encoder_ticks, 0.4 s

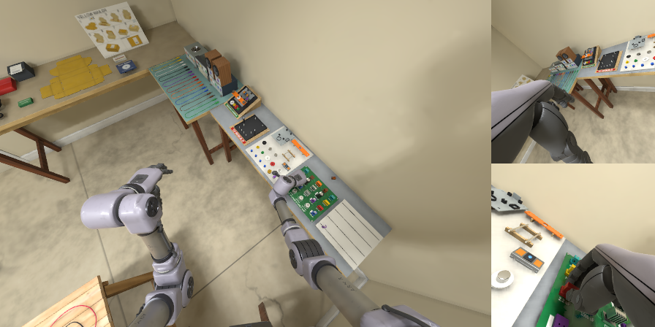R joints 16 -5 44 -65 -53 101, 525 -323 36, 11 -18 -98, 45 -87 21, 4, tips 12 38 122, 21 57 125, 5 57 125, -12 43 56, -28 40 51. L joints 8 -1 139 2 -106 -9, 428 264 373, 7 6 -100, -99 15 -6, 96, tips 15 12 123, 26 -105 124, 5 -106 125, -16 -106 122, -40 -102 103. Torso joints 738. Base. Head -6 64. Camera 222 -6 930, 43 -4 -90, -10 -100 0
2225,1994,2551,1313,1442,3200,4,12,38,122,21,57,125,5,57,125,-12,43,56,-28,40,51,2137,2037,3626,2068,839,1943,96,15,12,123,26,-105,124,5,-106,125,-16,-106,122,-40,-102,103,738,0,0,2048,1983,2779

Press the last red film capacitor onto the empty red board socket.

2224,1993,2565,1327,1436,3179,0,23,84,91,19,29,110,5,30,108,-12,42,56,-28,40,51,2138,2038,3627,2068,836,1944,96,15,12,123,26,-105,124,5,-106,125,-16,-106,122,-40,-102,103,738,0,0,2048,1983,2779
